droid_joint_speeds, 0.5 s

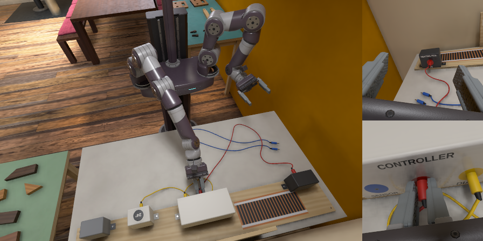R joints -22 46 62 30 63 -19 131, 665 -14 58, 79 1 -61, 1 -100 1, 16. L joints 60 6 57 133 -47 -96 144, 344 359 257, 97 23 -8, 18 -89 -41, 94. Torso joints 723. Base. Camera 882 -107 897, -60 8 -79, 20 98 -5

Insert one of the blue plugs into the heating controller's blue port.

[0.00, -0.47, 0.29, 0.23, 0.01, -0.04, 0.05, 0.61, -0.39, 0.28, -0.14, -0.38, 1.01, 0.33, -0.03, 0.13, 0.000, 0.000, 0.000, 0.000]
